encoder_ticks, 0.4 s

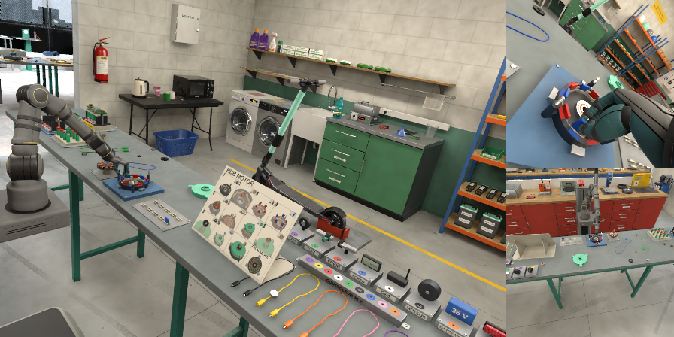R joints -69 20 -51 126 -49 14 87, 476 91 68, 6 -1 -100, 95 -31 7, 0, tips 12 33 104, 20 46 105, 5 46 105. Torso joints 554. Base. Camera -276 -1400 773, 70 62 -34, 69 -70 15
1268,2274,1466,3484,1492,2203,3040,0,12,33,104,20,46,105,5,46,105,554,0,0,2048

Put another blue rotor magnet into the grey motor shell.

1255,2301,1455,3488,1490,2183,3065,0,15,53,95,17,35,100,5,37,101,554,0,0,2048
